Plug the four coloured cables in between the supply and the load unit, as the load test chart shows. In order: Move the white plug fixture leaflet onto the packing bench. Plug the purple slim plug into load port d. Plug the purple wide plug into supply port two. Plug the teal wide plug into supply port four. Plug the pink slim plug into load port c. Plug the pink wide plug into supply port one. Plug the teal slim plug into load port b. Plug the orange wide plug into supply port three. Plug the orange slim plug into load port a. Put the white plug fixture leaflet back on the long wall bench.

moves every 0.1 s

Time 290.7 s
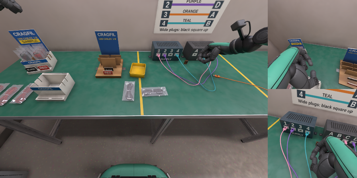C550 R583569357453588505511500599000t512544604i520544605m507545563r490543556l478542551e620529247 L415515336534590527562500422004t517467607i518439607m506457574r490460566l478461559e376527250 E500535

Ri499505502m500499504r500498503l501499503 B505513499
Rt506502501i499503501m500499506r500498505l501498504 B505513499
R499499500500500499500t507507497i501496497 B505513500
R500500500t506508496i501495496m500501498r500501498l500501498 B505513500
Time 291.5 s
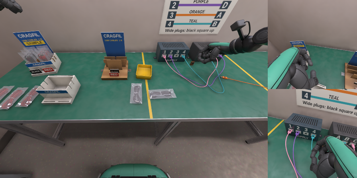C550 R583570357453588505511500599000t513542605i520550607m507544565r490542558l479540553e619529247 L415515336534590527562500422004t517467607i518439607m506457574r490460566l478461559e375527250 E500535

B503508500
B503508500
Rt502501499 B503507500
Ri500499500 B502506499
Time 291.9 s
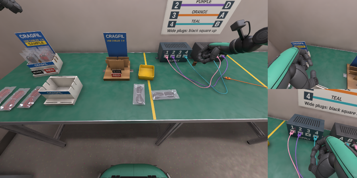C550 R583570357453588505511500599000t516540605i520552607m506544568r490541560l478540554e619529247 L415515336534590527562500422004t517467607i518439607m506457574r490460566l478461559e375527250 E500535

B502506500
B501505500
B501504500
hold
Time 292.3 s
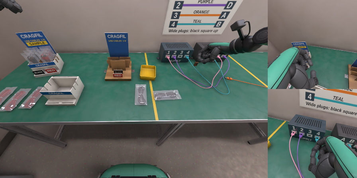C550 R583570357453588505511500599000t516540605i520552607m506544568r490541561l478540554e620529247 L415515336534590527562500422004t517467607i518439607m506457574r490460566l478461559e375527250 E500535

B501502500
hold
hold
hold
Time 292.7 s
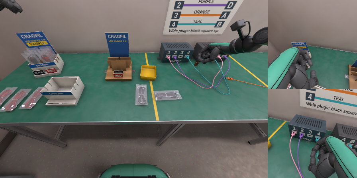C550 R583570357453588505511500599000t516540605i520552607m506544568r490541561l478540554e620529247 L415515336534590527562500422004t517467607i518439607m506457574r490460566l478461559e375527250 E500535

Rt501502500
hold
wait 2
E493499
E471493
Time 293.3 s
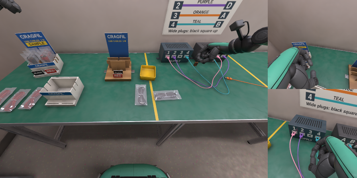C550 R581570358453588504509500600000t516541606i520552607m506544568r490541561l478540554e619529249 L414515335533590527563500422004t517467607i518439607m506457574r490460566l478461559e375527249 E499535

E439485
Rt501501499 E405476
E377469
E360465
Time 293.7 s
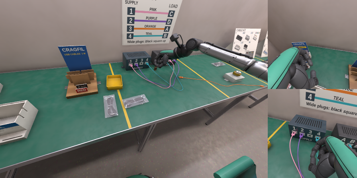C544 R536572377454588490479500598000t516541606i520552607m506544568r490541561l478540554e606532284 L384517303524590536584500445004t517467607i518439607m506457574r490460566l478461559e373529209 E481531

E357464
E369467
E393473
E428482
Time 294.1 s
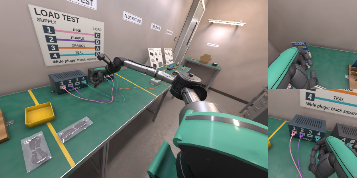C530 R443579370468588466427500568000t516541605i520552607m506544568r490541561l478540554e553538334 L360524223499590543600500503004t517467607i518439607m506457574r490460566l478461559e405536140 E446522

hold
hold
hold
hold
hold
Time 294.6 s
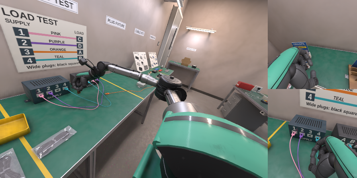C527 R430580365472588463421500561000t516541605i520552607m506544568r490541561l478540554e543539339 L361525211495590543599500512004t517467607i518439607m506457574r490460566l478461559e413537132 E441521

hold
R501499500
R503496503t501500500i500500499m500500501l501500501
R506492506500501500500t501494502i499506501m500499503r500500502l500500502
R512490513500502500500t501488501i499513501m500500505r500499505l500500503
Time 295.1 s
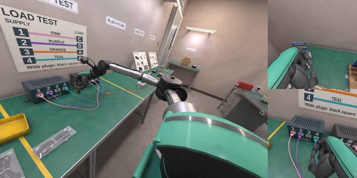C527 R431578366471588463421500562000t517538606i520555608m506543570r490541562l478540556e543539339 L361525211495590543599500512004t517467607i518439607m506457574r490460566l478461559e413537132 E441521

R519490519500503500500t500487502i498514501m500500505
R527492527500504500500t500491501m500500504
R532494533500504500500t500497500l500500501
R534497535500504500500i499501500r500500501
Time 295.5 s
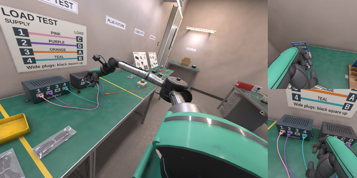C527 R443575378469588465425500566013t517527607i518567608m506543574r490540565l478540558e549539338 L361525211495590543599500512004t517467607i518439607m506457574r490460566l478461559e413537132 E441521

R535499536500504500500
R535501536500505500500t501501499i499499499l500499501
R534501536500505500500l501499501
R533507534500504500500i500499500l501499501
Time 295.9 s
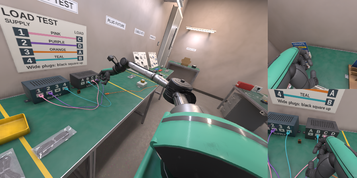C527 R457576394467588467429500571011t517528606i517566607m506543574r490540566l479539559e553540336 L361525211495590543599500512004t517467607i518439607m506457574r490460566l478461559e413537132 E441521

R530513531500504500500
R526523526500504500500
R523530523500504500500
R519533519501503500500
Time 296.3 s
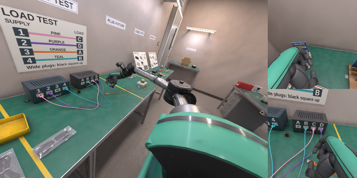C527 R468586405465588468433500574011t518528606i518566608m506543574r490540566l479539559e553542336 L361525211495590543599500512004t517467607i518439607m506457574r490460566l478461559e413537132 E441521

R514531515501503500500
R510524509
R507515506500502500500
R503507503
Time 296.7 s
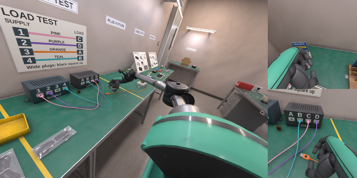C527 R472595409464588470435500576011t518528606i518566608m506543574r490540566l479539559e553544336 L361525211495590543599500512004t517467607i518439607m506457574r490460566l478461559e413537132 E441521

R501502501
hold
hold
R498505501e497497500
R496511503500502500500
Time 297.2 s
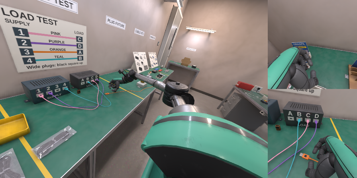C527 R471596409464588470436500576011t518528606i518566608m506543574r490540566l479539559e552544337 L361525211495590543599500512004t517467607i518439607m506457574r490460566l478461559e413537132 E441521

R494516505500503500500
R494520505500503499500
R495518504
R497514501
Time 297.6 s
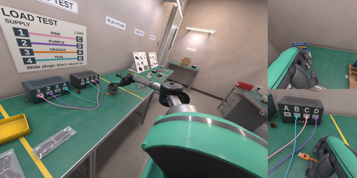C527 R469604411463588471438500579011t518528606i518566608m506543574r490540566l479539559e548546338 L360525211495590543599500512004t517467607i518439607m506457574r490460566l478461559e413537132 E441521

R500509500
R500506500
R500503500
hold
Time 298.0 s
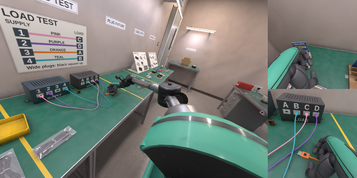C527 R468606411463588471438500579011t518529606i518565608m506543574r490540566l479539559e546547338 L360525211495590543599500512004t517467607i518439607m506457574r490460566l478461559e413537132 E441521

hold
Rt500504500i500495500
hold
hold
Rt500503500i501495500
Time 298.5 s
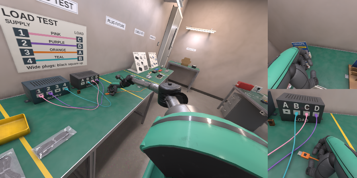C527 R468606411463588471438500579006t518532606i518562607m506543574r490540566l479539559e547547338 L360525211495590543599500512004t517467607i518439607m506457574r490460566l478461559e413537132 E441521

hold
Ri501495500
Rt499502500i500496500
Rt499503500i500496500
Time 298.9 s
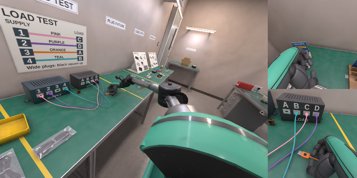C527 R468606411463588471438500579001t518534606i519557607m506543574r490540566l479539559e547547338 L360525211495590543599500512004t517467607i518439607m506457574r490460566l478461559e413537132 E441521

Ri500496500
Rt499503500i500496500
Rt500503500
Rt500503501i501496500
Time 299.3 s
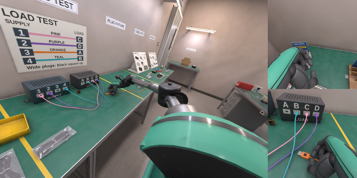C527 R468606411463588471438500579000t518537606i519553608m506543574r490540566l479539559e547547338 L360525211495590543599500512004t517467607i518439607m506457574r490460566l478461559e413537132 E441521

Rt500503500i501496499
Rt500504500i501496499
Ri500496499
Rt500506496i501493496m500500499r500500499l500500499
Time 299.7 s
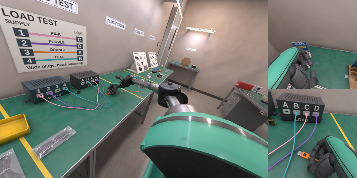C527 R469606411463588471438500579000t518538607i520552608m506543574r490540566l479539559e547547338 L360525211495590543599500512004t517467607i518439607m506457574r490460566l478461559e413537132 E441521

Rt501514492i502487491m500500497r500500497l500500497
Rt502520487i504482486
R500500500t502519487m500500497r500500497
R500498500t502519487m500500497r500500497l501501498
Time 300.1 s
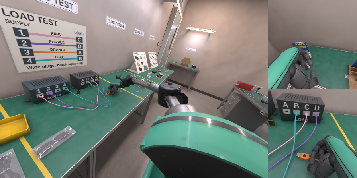C527 R469606411463588471438500579000t518539606i519550608m506543571r490540563l479539557e547547338 L360525211495590543599500512004t517467607i518439607m506457574r490460566l478461559e413537132 E441521

R500492500m500500497r500500497l501501498
R500482500t502518489i504484488m500500497r500500497l501501498
R500477499t501513492i502488491m500500497r500500497l500500498
R500479500t501509495i502491494m500500497l500500498
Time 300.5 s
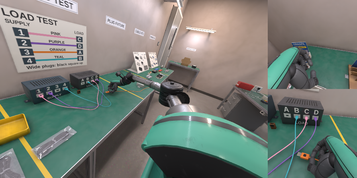C527 R469600411463588471438500579000t518539607i519551608m506543568r491540560l479540554e548545337 L361525211495590543599500512004t517467607i518439607m506457574r490460566l478461559e413537132 E441521

R500486500m500500497r500501497l500500498
R500493500m500500497l500501498
hold
R500500500m500501498r499501499
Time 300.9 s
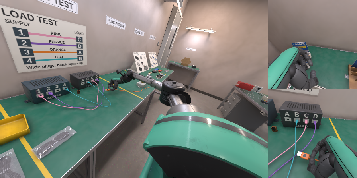C527 R469597411463588471438500579000t518539607i519551608m506544564r491541557l479541552e549544337 L360525211495590543599500512004t517467607i518439607m506457574r490460566l478461559e413537132 E441521

Rl500501499
Rr499501499
Rr500502499
hold
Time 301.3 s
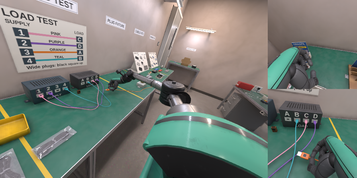C527 R469597411463588471438500579000t518539607i519551608m506545563r490542556l478542551e549544337 L360525211495590543599500512004t517467607i518439607m506457574r490460566l478461559e413537132 E441521

hold
hold
R499494497500502500500
R497488493500504500500
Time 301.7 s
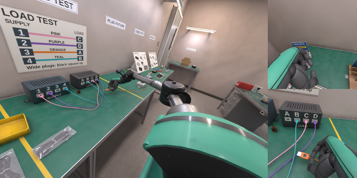C527 R468596410463588471439500579000t518539607i519551608m506545563r490543556l478542551e549544337 L360525211495590543599500512004t517467607i518439607m506457574r490460566l478461559e413537132 E441521

R494479486501507500500
R490474480501509500500
R486473471500512499500t501511494i502490493
R482478464500514499500t501513493i503488492
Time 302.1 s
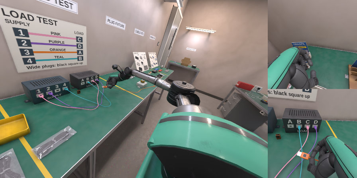C527 R464587403460589477450500586000t518539607i519551608m506545563r490543556l478542551e558541335 L360525211495590543599500512004t517467607i518439607m506457574r490460566l478461559e413537132 E441521

R478486457500515499500t501515491i503487490
R476493453500516499500t502516490i503485489
R474498453500517499500t502518488i504484487
R471499456500517499500t502520486i504482485
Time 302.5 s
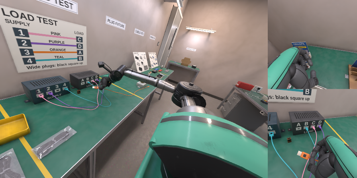C527 R455583384457590487471500596000t518539607i519550608m506545563r490543556l478542551e561541333 L360525211495590543599500512004t517467607i518439607m506457574r490460566l478461559e413537132 E441521

R465499463500517499500
R460500471500517499500e458495514
R453501480500517499500e445494514
R450501489501517499500
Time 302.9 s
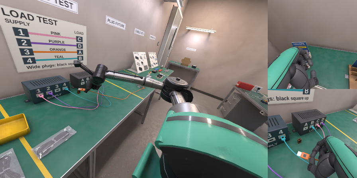C527 R438582372456590498495500600000t518540607i519551608m506545563r490543556l478542551e546539338 L361525211495590543599500512004t517467607i518439607m506457574r490460566l478461559e413537132 E441521

R451509492500516498500
R454514494500516499500t502518488i504483487
R461519497500513499500i504483486
R468521500500510499500t503519486i504482485
